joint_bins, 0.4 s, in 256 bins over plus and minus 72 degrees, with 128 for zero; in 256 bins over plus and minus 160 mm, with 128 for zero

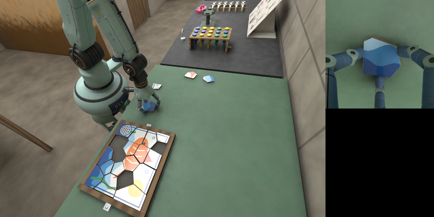R joints -5 12 143 -3 16 -85, 268 25 14, 0 0 -100, -3 100 0, 62, tips 0 -37 146, 35 20 146, -34 20 146. Torso joints 231. Base. Camera 696 -305 596, -46 46 -76, 80 58 -14

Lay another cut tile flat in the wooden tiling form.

129 123 128 130 134 129 84 128 128 128 127 127 128 128 128 128 128 128 128 128
